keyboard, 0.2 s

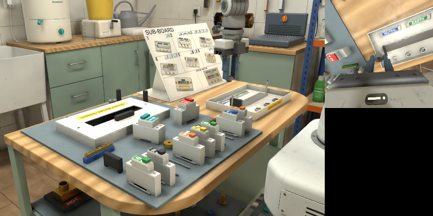R 224 243 1006, 0 100 0, 85 0 53, 26. Base. Camera 373, 0 34 94, 100 1 0

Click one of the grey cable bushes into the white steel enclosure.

> d46 f2 s8 x26
